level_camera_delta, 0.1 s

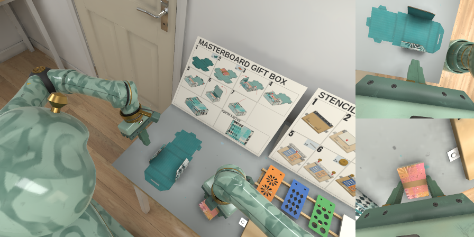R 162 734 178, 1 100 0, 58 -1 -81, 57. L -72 671 371, 28 94 -21, -59 -1 -81, 0. Base. Camera 748, 5 82 58, 100 -6 0

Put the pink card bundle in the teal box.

R499487500500498500488 B500500500
